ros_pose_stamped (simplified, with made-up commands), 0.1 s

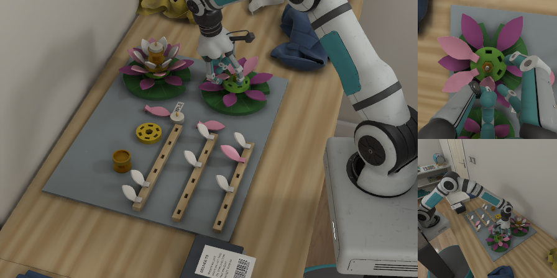R 402 -471 78, -25 -3 -97, 86 45 -23, 27, tips 0 15 127, 58 -19 147, 17 23 147, 13 -17 92, -29 -9 146. Base. Camera 429 962 1246, 0 -71 -71, -100 -3 3
pose: {position: {x: 0.4017, y: -0.4706, z: 0.0784}, orientation: {x: -0.517, y: -0.847, z: 0.077, w: 0.100}}
gripper: {position: 0.0268}
thumb: {thumb_x: 0.0000, thumb_y: 0.0146, thumb_z: 0.1272}
index: {index_x: 0.0578, index_y: -0.0190, index_z: 0.1468}
middle: {middle_x: 0.0169, middle_y: 0.0230, middle_z: 0.1466}
ring: {ring_x: 0.0129, ring_y: -0.0167, ring_z: 0.0918}
little: {little_x: -0.0293, little_y: -0.0094, little_z: 0.1461}
base: {forward: 0.0000, left: 0.0000, turn_left: 0.000}

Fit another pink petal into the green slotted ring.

pose: {position: {x: 0.4018, y: -0.4714, z: 0.0691}, orientation: {x: -0.518, y: -0.846, z: 0.077, w: 0.097}}
gripper: {position: 0.0285}
thumb: {thumb_x: 0.0000, thumb_y: 0.0171, thumb_z: 0.1247}
index: {index_x: 0.0582, index_y: -0.0190, index_z: 0.1469}
middle: {middle_x: 0.0165, middle_y: 0.0227, middle_z: 0.1467}
ring: {ring_x: 0.0120, ring_y: -0.0169, ring_z: 0.0931}
little: {little_x: -0.0291, little_y: -0.0098, little_z: 0.1460}
base: {forward: 0.0000, left: -0.0002, turn_left: 0.000}
